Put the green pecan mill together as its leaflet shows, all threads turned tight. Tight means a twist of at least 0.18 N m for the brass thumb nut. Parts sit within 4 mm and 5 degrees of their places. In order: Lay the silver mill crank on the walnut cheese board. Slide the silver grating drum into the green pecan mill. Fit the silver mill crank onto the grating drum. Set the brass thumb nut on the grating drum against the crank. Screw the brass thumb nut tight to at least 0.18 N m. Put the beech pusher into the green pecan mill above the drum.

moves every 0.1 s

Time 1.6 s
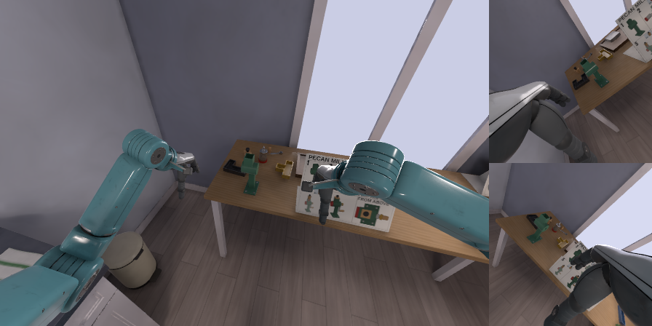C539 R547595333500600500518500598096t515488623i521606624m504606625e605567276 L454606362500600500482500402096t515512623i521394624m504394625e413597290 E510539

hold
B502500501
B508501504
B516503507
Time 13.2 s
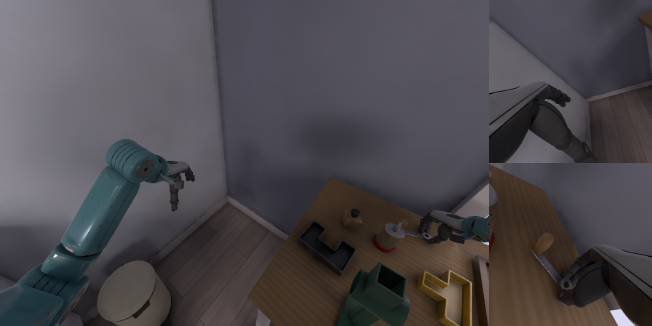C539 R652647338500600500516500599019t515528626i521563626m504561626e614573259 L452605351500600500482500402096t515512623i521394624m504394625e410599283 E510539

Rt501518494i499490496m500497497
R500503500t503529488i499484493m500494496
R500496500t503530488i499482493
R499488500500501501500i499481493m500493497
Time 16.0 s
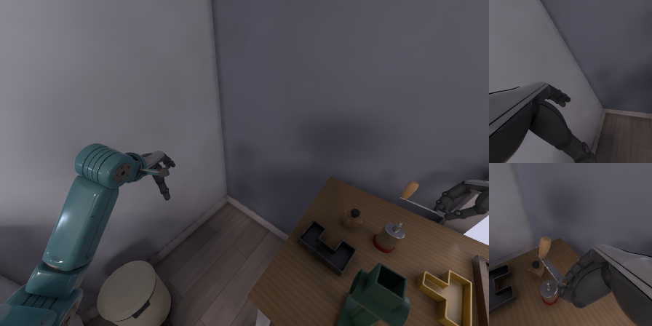C539 R626599326446584492519521596014t517532624i517564625m503558624e629555238 L441597356517596521519518403096t515512623i521394624m504394625e408603276 E510539

L483488506508485491500
L483488506508485492500
Rt499527489 L483488506508486492500
L483488506508486492500
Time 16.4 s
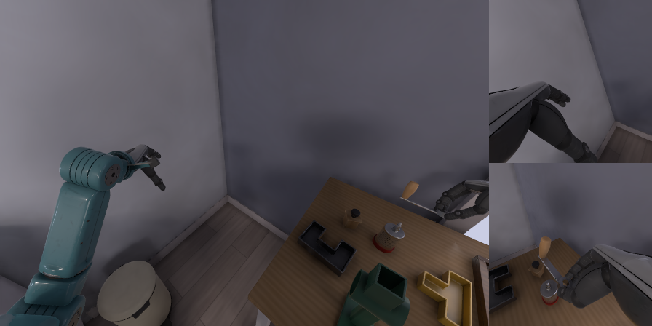C539 R626599326446584492519521596014t517532624i517564625m503558624e629555238 L434591360523590537541525412096t515512623i521394624m504394625e410605274 E510539

L484489506507485492500
L484489506508485492500
Rt499527489m501497499 L484489507508485492500
L484489506508485492500
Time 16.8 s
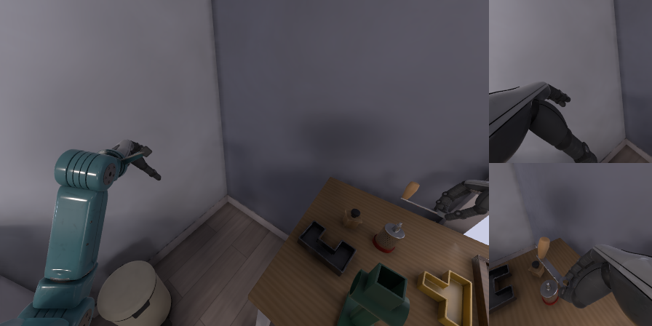C539 R626599326446584492519521596014t516532624i517564625m503559624e629555238 L427586363524582551563527427096t515512623i521394624m504394625e415607273 E510539

L484488506508486491500
L484488506508486491500
L484489506507485492500
Rt499526489i502475489m501496499 L485489506507485492500
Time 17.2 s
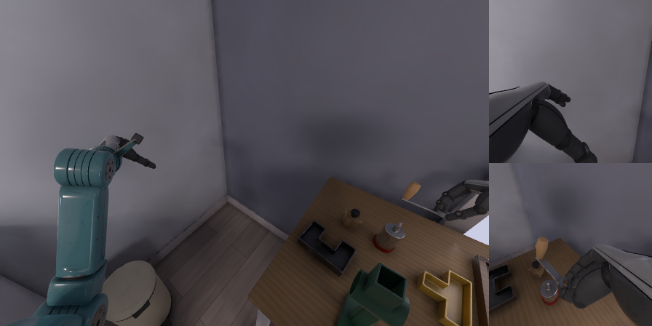C539 R626599326446584492519521596014t514532624i517564625m503559624e629555238 L420581366522573565580525445096t515512623i521394624m504394625e420608274 E510539

L487490506507487493500
L490492505506490495500
L494496503503495497500
L498499501501498499500
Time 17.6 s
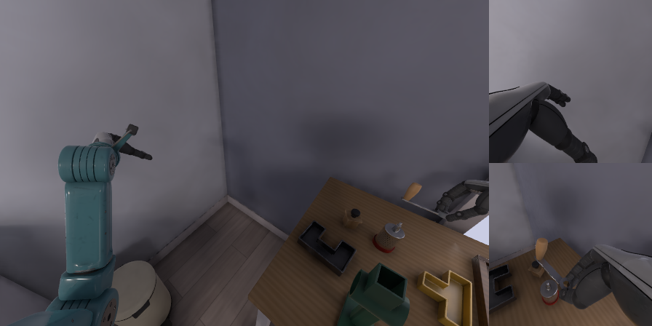C539 R626599326446584492519521596015t513531624i515563625m503559624e629555238 L416578368519567572587522457096t515512623i521394624m504394625e424608276 E510539

hold
hold
hold
B499496496
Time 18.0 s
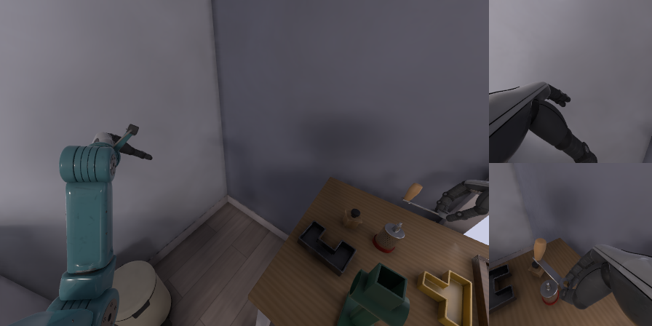C539 R626599326446584492519521596015t512531623i516563625m504560624e629555238 L416578368518567572587523457096t515512623i521394624m504394625e424608276 E510539

B497488490
B495479484
B493471478
B491464471
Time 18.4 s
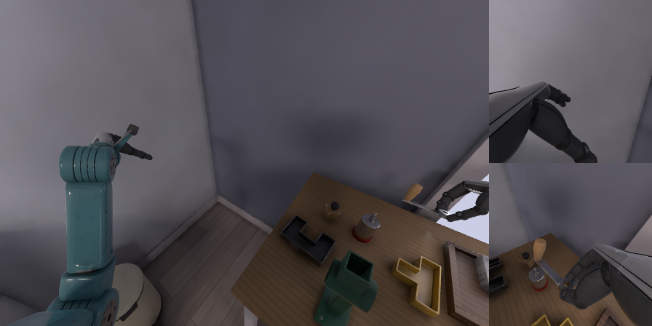C539 R626599326446584492519521596015t512531623i516563625m504560624e627555240 L416578368518567572587523457096t515512623i521394624m504394625e422608276 E510539

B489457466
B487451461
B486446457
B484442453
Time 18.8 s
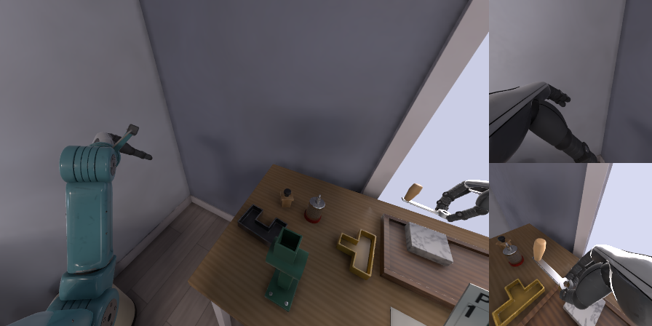C539 R626599326446584492519521596015t512531623i516563625m504560624e625555241 L416578368518567572587523457096t515512623i521394624m504394625e420608276 E510539

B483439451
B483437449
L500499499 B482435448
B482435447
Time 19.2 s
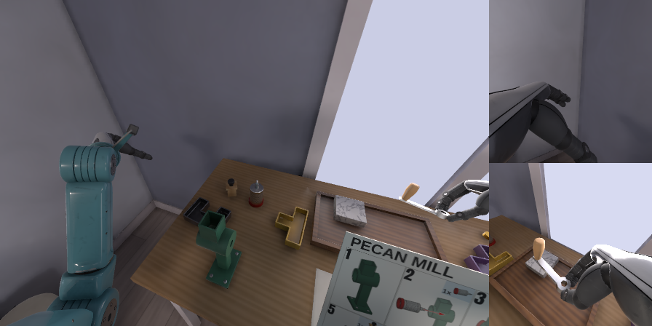C539 R626599326446584492519521596000t510542620i518552621m504557624e625555242 L416578368518567572587523457096t515512623i521394624m504394625e420608276 E510539

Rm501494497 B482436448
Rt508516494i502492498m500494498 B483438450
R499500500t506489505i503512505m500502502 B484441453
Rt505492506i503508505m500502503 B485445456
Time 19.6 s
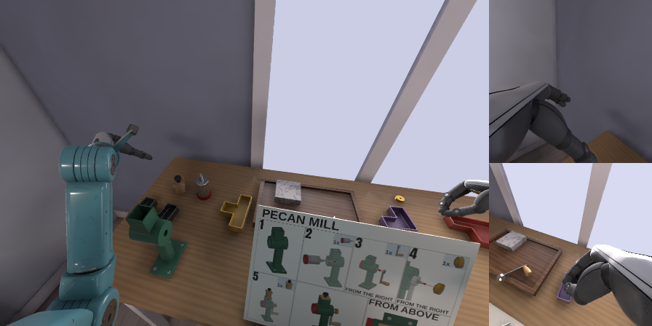C539 R626599326445583493519521596000t513542621i520555623m504556624e625555241 L416577368518567572587523457096t515512623i521394624m504394625e420608276 E510539

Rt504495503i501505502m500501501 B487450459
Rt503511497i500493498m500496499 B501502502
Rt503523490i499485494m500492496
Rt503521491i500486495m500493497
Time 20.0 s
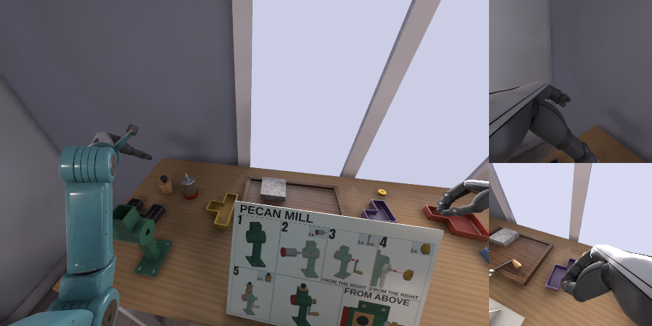C539 R627599326445583492518521596000t515546621i520554624m504552623e632555235 L416579367518567572588522457096t515512623i521394624m504394625e427608274 E510539

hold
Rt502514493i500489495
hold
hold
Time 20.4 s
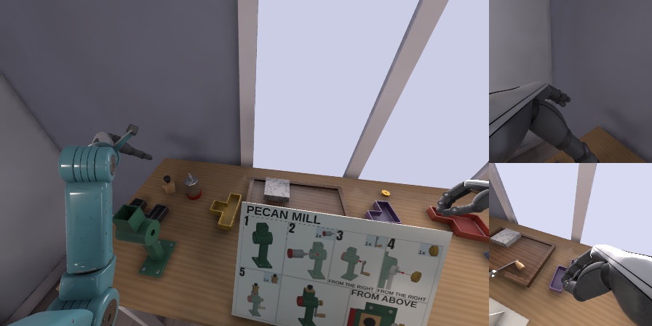C539 R626599326445583492518521596000t515547621i522554624m504552623e629555237 L416578368518567572587523457096t515512623i521394624m504394625e424608276 E510539

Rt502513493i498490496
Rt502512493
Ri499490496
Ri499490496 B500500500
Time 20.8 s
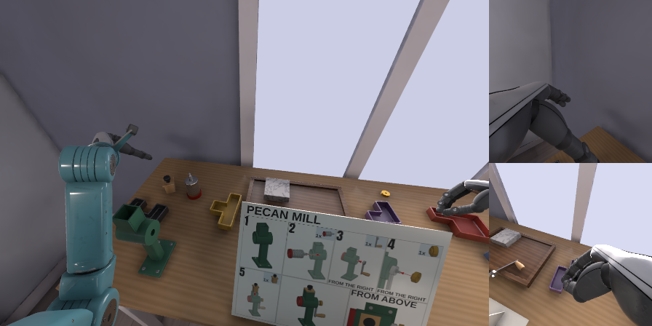C539 R626599326445583492519521596000t515547620i523553624m504551623e629555238 L416577368518567572587523457096t515512623i521394624m504394625e424608276 E510539

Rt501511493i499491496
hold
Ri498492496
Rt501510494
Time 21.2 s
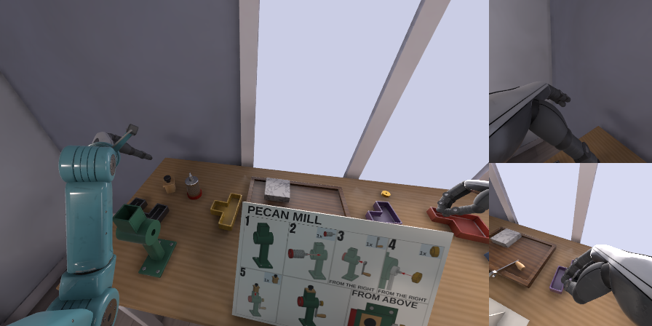C539 R626599326445583492519521596000t515547619i523553623m504551623e629555238 L416577368518567572587523457096t515512623i521394624m504394625e424608276 E510539

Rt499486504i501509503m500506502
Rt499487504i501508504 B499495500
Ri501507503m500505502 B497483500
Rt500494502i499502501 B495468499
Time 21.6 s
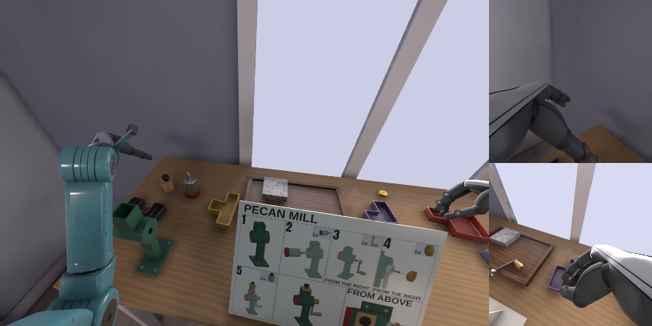C539 R627599326446584492519521596008t514535623i523561627m504557625e628555238 L416578368518567572587522457096t515512623i521394624m504394625e424608276 E510539

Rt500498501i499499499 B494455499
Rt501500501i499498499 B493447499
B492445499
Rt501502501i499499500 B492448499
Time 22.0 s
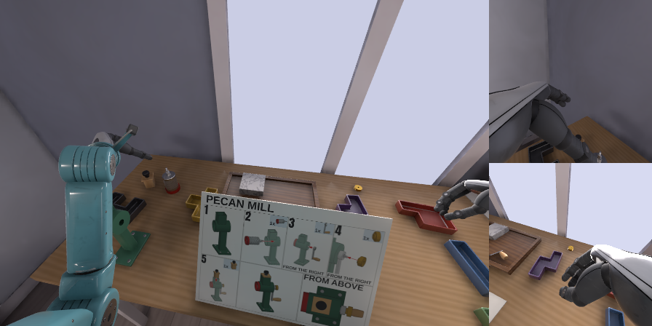C539 R626599326445583492519521596008t514535624i522559626m504557625e626555239 L416577368518567572587523457096t515512623i521394624m504394625e421608277 E510539

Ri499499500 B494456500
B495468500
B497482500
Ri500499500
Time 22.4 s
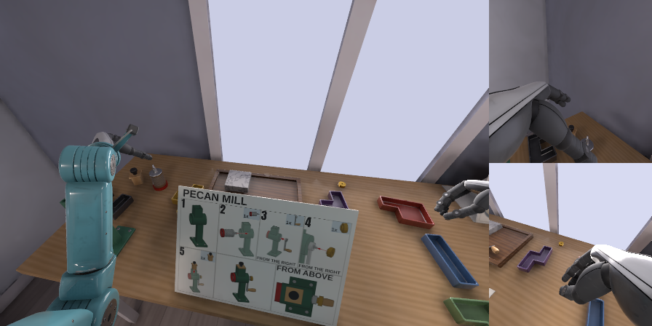C539 R626599327445583493518521596007t515536624i521558626m504557625e628555238 L416577368518567572587523457096t515512623i521394624m504394625e424608276 E510539

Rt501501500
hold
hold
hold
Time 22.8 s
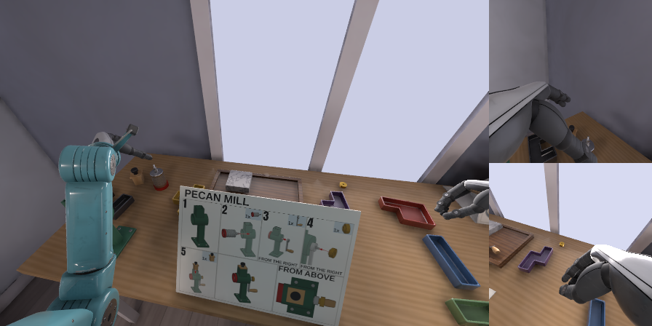C539 R626599326445583492519521596005t515537624i521557626m504557625e629555238 L416577368518567572587523457096t515512623i521394624m504394625e424608276 E510539

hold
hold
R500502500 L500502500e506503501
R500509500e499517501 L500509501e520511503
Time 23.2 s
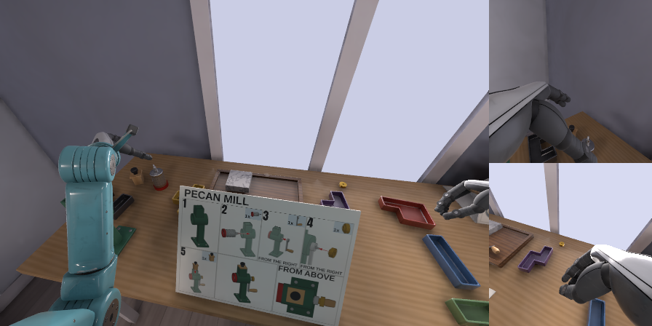C539 R626599326446584493519521596005t515537624i521557626m504557625e629554238 L416578368518567572587523457096t515512623i521394624m504394625e425608276 E510539

R500519501e498531502 L501518501e530520505
R500526501499500500500e498537503 L501525501499500500500e533525505
R500527501e498536502 L500527501e532525504
R500524500e499534501 L500524500e528523504
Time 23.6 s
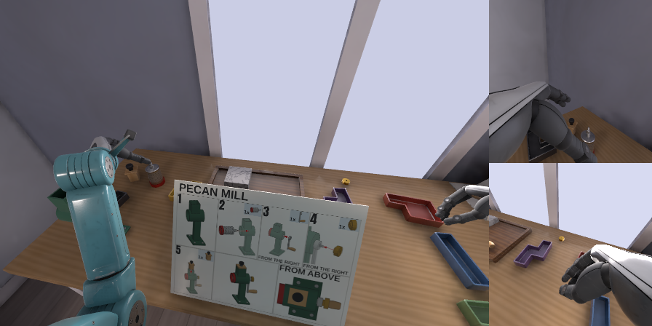C539 R626601323446583492519521596005t515537624i521557626m504557625e627560235 L416580365518567571587522457096t515512623i521394624m504394625e438609274 E510539

R499520499e499531501 L500520499e525521506
R499513500e500528501 L500514499e523517511
R500505500e500520501 L500505499501500500500e520509511
Re499509501 Le512502506
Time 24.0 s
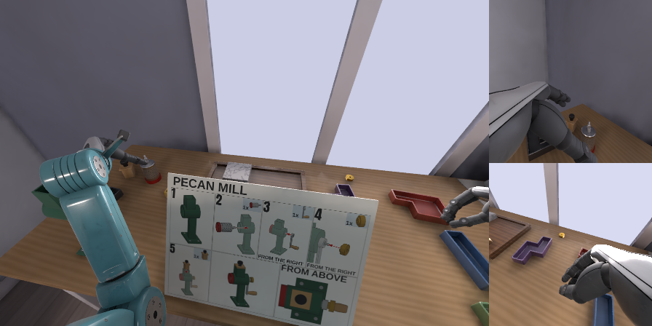C539 R625598320446584492519521596005t515537624i521557626m504557625e627564232 L415577361519567572587523457096t515512623i521394624m504394625e447608275 E510539

R500499499501500500500
hold
hold
R491499501496503503500t500497500i500502499m500503500 L497513505503497499500t500498501i500502501m500503500e492507488
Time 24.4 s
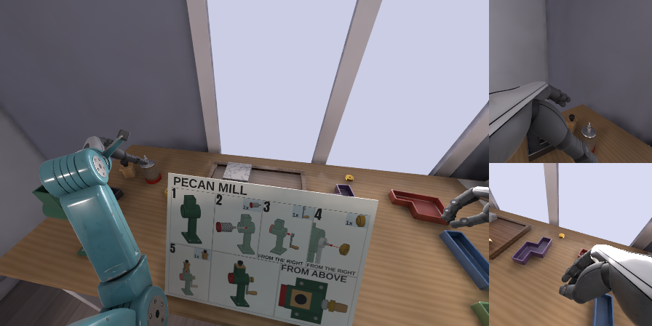C539 R625599320445583493519521596005t515537624i521557626m504557625e627565232 L415577362518566573588523457096t515512623i521394624m504394625e448608275 E510539

R481497501493506506500t500492500i500508499m500508500 L494524511506495497500t500496501i500505501m500505500e483513476
R473496502491509508500t500486500i500514500m500514500 L491533518508494495500t500496501m500505500e476513474
R470495502489511509500t500487500i500513500m500513500 L490536523510493494500t500496501i500502501m500501500e475510478
R468493503487512510500 L489538524511493493500t500493501i500503501m500501500e474507482
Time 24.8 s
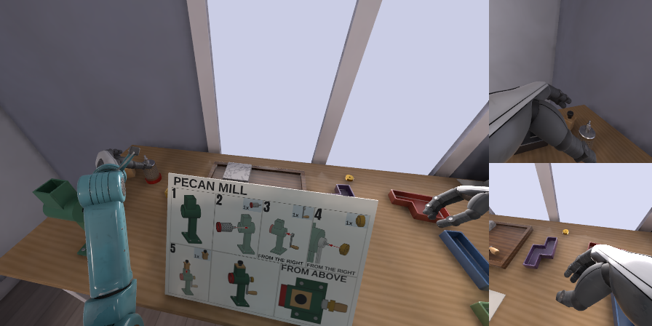C539 R613596321434575489529538588032t515524624i521570625m504571625e626565234 L411591371515556582593521469094t515507624i521399625m504398625e439613266 E510539

R468491503487512510500 L488537523511495492500t500499500i500501500m500501500e474504487
R468489504487512509500 L487536520511497491500e477502490
R469488504487511508500 L487536516511498489500e480501491
R470486505487511508500 L487535511511499488500e482500491
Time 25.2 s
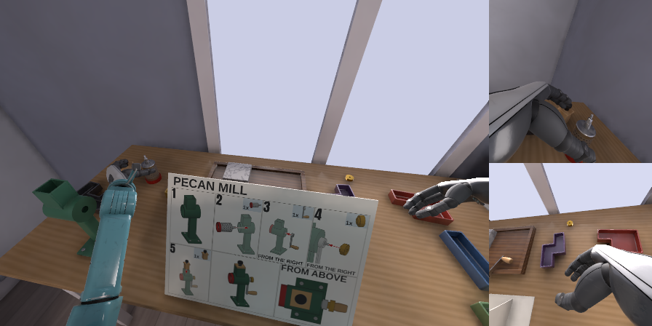C539 R599591323423563488536558573036t515521624i521572625m504573625e625566238 L406606379518539590596511476092t515506624i521400625m504399625e429614262 E510539

R470484505486512508500 L487533507511501488500e484500491
R470483506486512508500 L489528504509501490500e488500493
R471483507486512508500 L491523502507501491500
R471483507486512508500 L495512501
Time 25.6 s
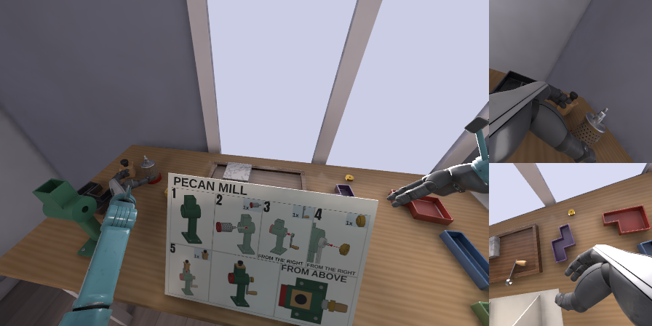C539 R586583325415551491540575552036t515521624i521572625m504573625e622565247 L402616381524525594597500475092t515507624i521400625m504399625e424614259 E510539

R472483508487512508500 L498504500
R472485508487512507500 L500500500500500500500
R472486508486511507500
R473489508486511507500
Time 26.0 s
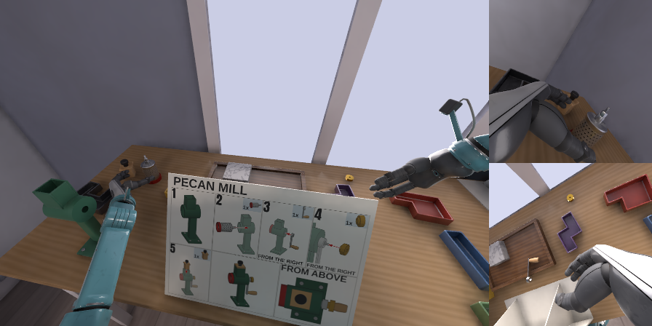C539 R574576329409540497538588529036t515521624i521572625m504573625e618565256 L402617381524525594597500475092t515507624i521400625m504399625e425614259 E510539

R474492508486512507500 L500500500
R473495508486512507500
R473498508486512507500
R474504508486512507500
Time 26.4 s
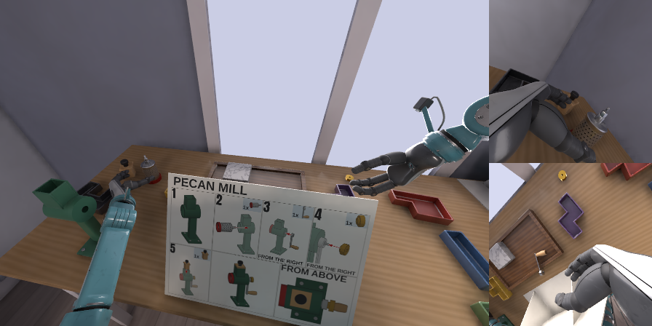C539 R562575333405531506531595503036t515521624i521572625m504573625e613565263 L402617381524525594597500475092t515507624i521400625m504399625e425614259 E510539

R474508507486512507500
R475513506486512507500
R475518506486512507500
R475523506486512507500
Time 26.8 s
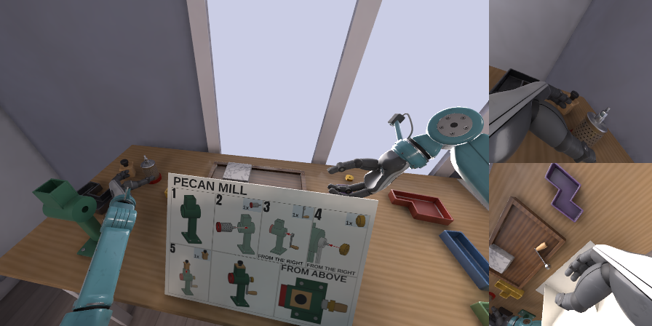C539 R551580336404523517519596478036t515521624i521572625m504573625e608570267 L402617381524525594597500475092t515507624i521400625m504399625e425614259 E510539

R475527505486512506500
R475531505486512506500
R475535505486512506500
R475539504486512506500
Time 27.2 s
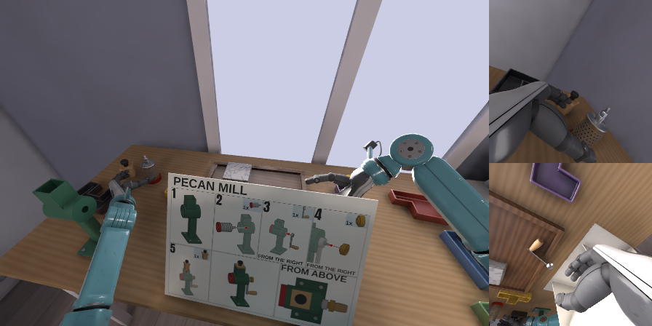C539 R540594339407520530505590456036t515521624i521572625m504573625e602577268 L402617381524525594597500475092t515507624i521400625m504399625e425614259 E510539

R475542503486512506500
R475544503486512506500
R475545503487512506500
R479541503488510505500
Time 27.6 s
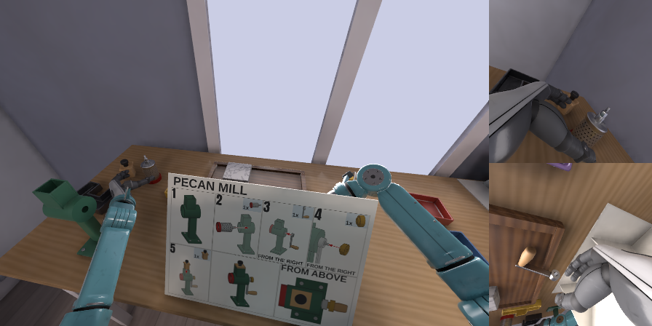C539 R530613341411518541488579440036t515521624i521572625m504573625e594587267 L402617381524525594597500475092t515507624i521400625m504399625e425614259 E510539

R483534502490508504500
R490519501494505502500
hold
hold
R501500500
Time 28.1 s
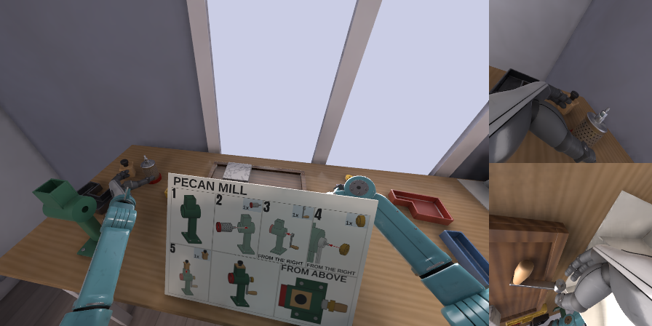C539 R526620342413519545482574435036t515521624i521572625m504573625e589590267 L402617381524525594597500475092t515507624i521400625m504399625e425614259 E510539

R500500500 L500501501t500497500i500503500m500503500
R497502500 L501504506t500491500i500508500m500509500
R493504500500499500500 L503508512t500488500i500512500m500512500
R490506501499499500500 L504511516t500496500i500502500m500501500
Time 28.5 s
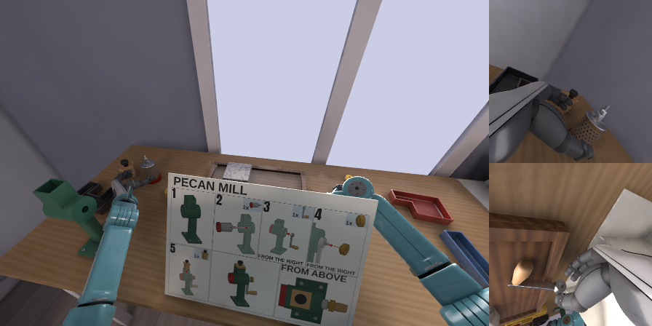C539 R525621341413519545483574435036t515521624i521572625m504573625e588591267 L402618383525525594597500475077t516499624i521408626m504407625e426614261 E510539

R489505502499499500500 L504513518t500486500i500508500m500504500
R489504503 L504514519t499497500i500503500m500504500
R491503504 L504513518t500491500i500506500m500505500
R492502504 L504511516t500503500i500499500m500501500
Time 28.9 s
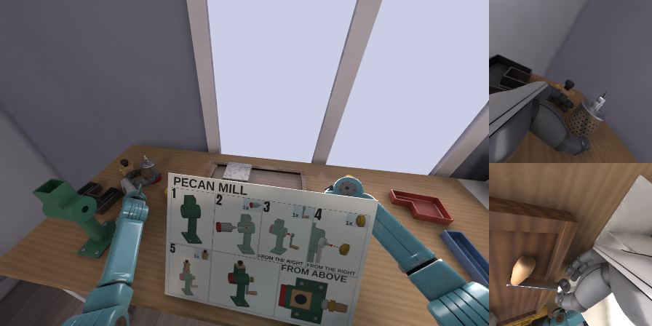C539 R521623343412520544483573434036t515521624i521572625m504573625e585591269 L404624391525525594597500475064t515491625i521413626m504412625e432611270 E510539

R494501503 L503508512i500499500m500501500
R496501501 L502505507
hold
hold
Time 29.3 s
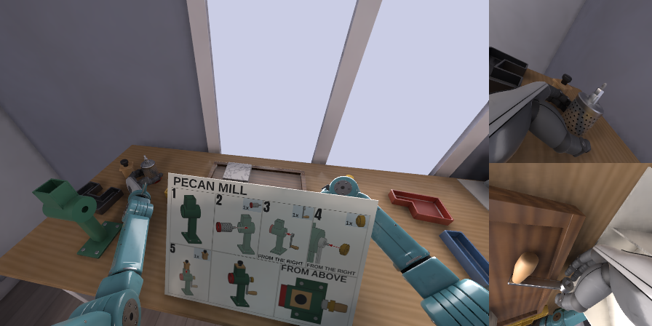C539 R519623343412520544483573434036t515521624i521572625m504573625e583591270 L405626395525525594597500475066t515493625i521413626m504412625e435610274 E510539

hold
Rt500506500i500495500m500495500 Lt500496500i500505500m500506500
Rt500512500i500490500m500489500 Lt500490500i500510500m500511500
Rt500512500i500489500m500489500 Lt500489500i500511500m500512500
Rt500503500i500497500m500498500 Lt500490500i500511500m500511500
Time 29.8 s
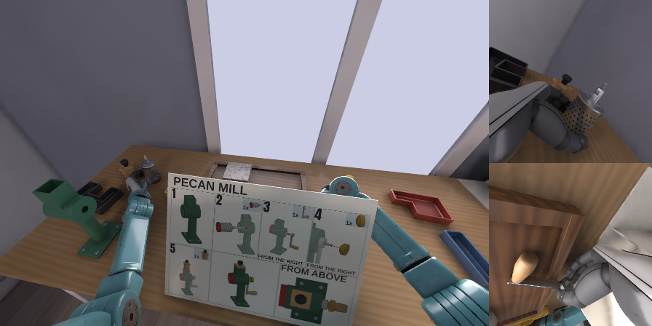C539 R519623343412520544483573434020t515529625i522565626m504564625e583591270 L405626395525525594597500475050t515486625i521421626m504422625e435610274 E510539

Rt501506498i499497499m500500499 Lt500503500i500505500m500502500
Rt502518493i499490496m500497497 Lt500496499i500503499m500502499
Rt503526489i499484493m500493496 L501500500t501483497i500509498m500504498
Rt502524490i499484494 Lt502471494i499515497m500507498
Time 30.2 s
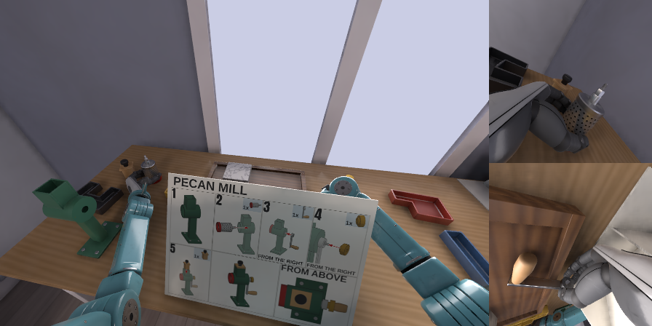C539 R519623343412520544483573434017t516532623i521565625m504564624e583591270 L405626395525525594597500475048t515486624i521424625m504424625e435610274 E510539

R500497501t502524491i499481494m501492498 L500497500t502470493i499517496m500509497
R500492501t502516495i499485496m501495500 L499492500t502470493i499519496m500512498
R500486501i499484495m501495499e505493504 L500486500i500520496
R500482502t501519493i499483494m500494498 L500481500e488501496
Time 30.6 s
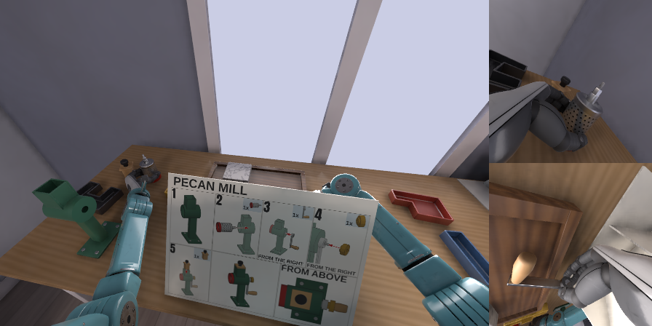C539 R519620344412520544483573434017t516532623i522565625m504563624e584589270 L405624394524525594597500475045t515485624i521425625m504424625e434610273 E510539

R500481502t501523491i499481493 L500480500i500519496e488501497
R500484501t501524491 L500483500t503472494i499517496m500510497e491500498
R501488501m501494498 L500488500t503473494i499516496e495500499
Ri498481493 Lt502475495e497500500
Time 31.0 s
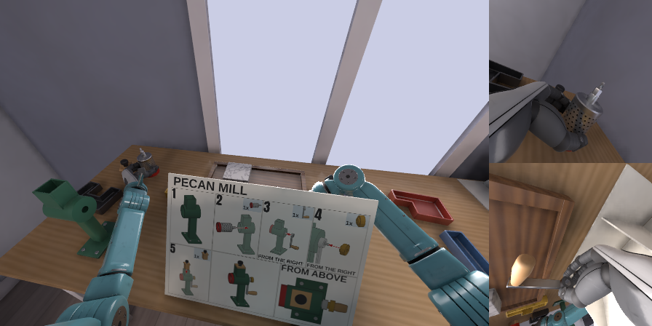C539 R519613344412520544483573434016t515533623i522565625m504562624e586587272 L405616395524525594597500475045t515485624i521425625m504424625e430610273 E510539

L500499500i500515497m501509498
Lt502476495
Li500514497
R502493500502498500500 L504495497500502502500
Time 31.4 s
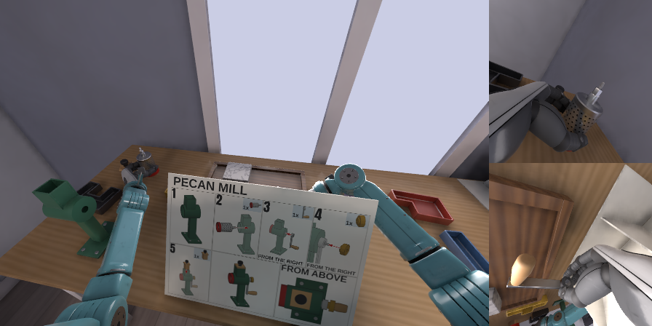C539 R519613344412520544483573434016t515533623i522565625m504562624e586587272 L405616395524525594597500475046t515485624i521425625m504424626e430610272 E510539

R506481501506496501500 L512485491500505505500
R512467501510493501500 L518475485500508509500
R515458501513491501500 L523468480499510512500
R517454501514490502500 L523464477499512512500e462498478
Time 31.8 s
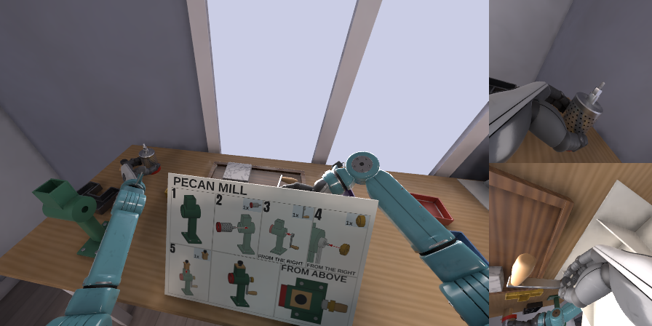C539 R523601344408513538488581442016t515533623i522565625m504562624e590583273 L412607389531529591593511465046t515485624i521425625m505424626e423612266 E510539

R516452502514490502500 L521462475499514512500e454492481
R514452501515490501500 L516462475499514512500e450486484
R509453499515491500500 L512461475499515511500
R500456497515492500500 L508459475499515511500
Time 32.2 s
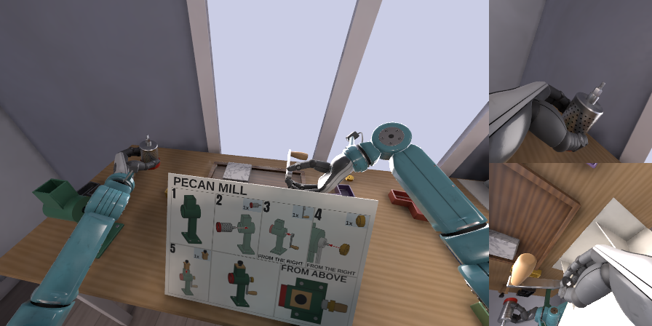C539 R529580344404505526494591460016t515533623i522565625m504563624e594575275 L420591378542536583581526447046t515485624i521425625m505424626e403607259 E510539

R491457496515493498500 L504458476499515511500
R481459493516493496500 L501458478499514512500
R474460491516494496500 L500457480499514512500e449450495
R469462489516496496500 L501457481499513513500e454444496
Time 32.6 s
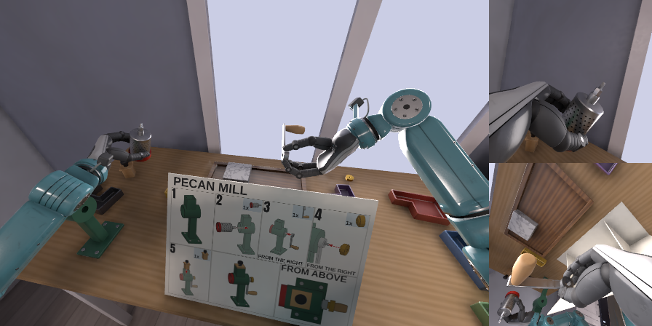C539 R522562341402505517502598482016t515533623i522565625m504563624e593569279 L421574368551546573563537432046t515485624i521425625m505424626e381590256 E510539

R468462489516496495500 L502457482500512513500e461442496
R471464490515496495500 L502461484500511512500
R475470492513497496500 L502467488500510510500
R483480494509498497500 L502477492500507507500
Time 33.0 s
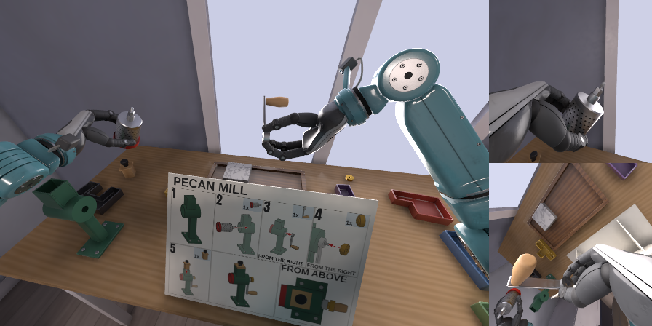C539 R509548337401509514509600503016t515533623i522565625m504563624e589562284 L422559361553555564543547423046t515485624i521425625m505424626e368568254 E510539

R492491497504499499500 L502489496
hold
L500500500500500500500
hold
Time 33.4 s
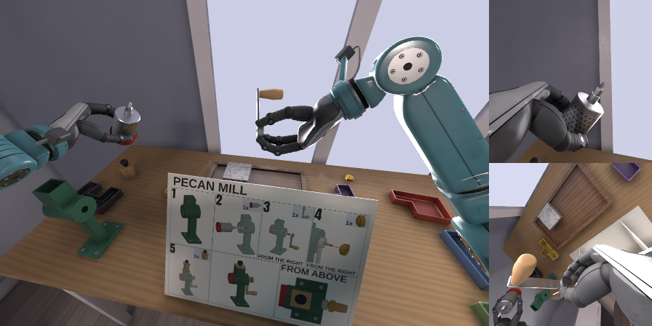C539 R507545336401509513510599507016t515533623i522565625m504563624e588561285 L423556359554557562540548422046t515485624i521425625m505424626e367565254 E510539

L499499500
hold
B500503500
B498510499
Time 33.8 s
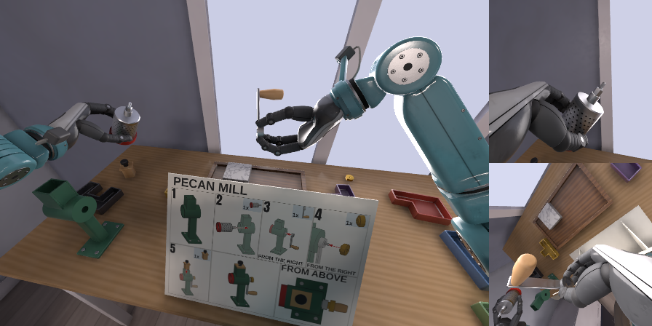C539 R507545336401509513510599507016t515533623i522565625m504563624e588561285 L423556360554557562540548422046t515485624i521425625m505424626e366565254 E510539

B496520497
Lt503475495i499515497m500509497 B494530496
B493539495
B492547493
